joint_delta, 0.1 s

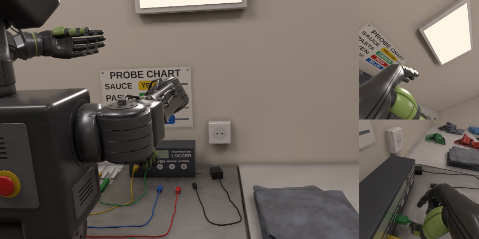R joints 93 10 -117 80 -118 96 -1, 584 -130 877, 51 -4 -86, -7 -100 0, 21, tips 14 23 124, 15 74 126, 7 44 68, -10 42 59, -22 41 54. L joints 75 14 -32 134 42 -79 138, 365 -62 1338, 5 -99 9, -100 -4 9, 96, tips 15 12 123, 21 -106 124, 4 -106 125, -13 -107 122, -28 -104 102. Torso joints 399. Base. Camera -532 -387 1325, 96 11 -25, 10 -99 -5

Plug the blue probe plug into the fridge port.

R521568483641478512547501t501498501i500499500m499500504r500499504l501499503 B500500500
